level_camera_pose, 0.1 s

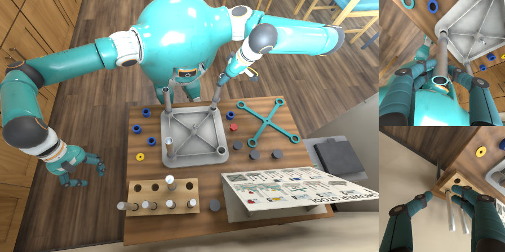R -292 582 102, 22 95 -23, 73 0 68, 36, tips 0 -27 145, 12 27 147, -12 27 147. L 148 521 460, -24 95 21, -60 2 -80, 18, tips 0 18 145, 12 -18 146, -12 -17 146. Base. Camera 787, 3 89 45, 100 -4 0
R427645276522595477573500568036t500500500i500500500m500500500 L537630365476595521440502420018t500500500i500500500m500500500 B500500500

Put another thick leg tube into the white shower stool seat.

R427645276522595477573500568037 L536633365476595520440502420004t500481492i500517494m500514495
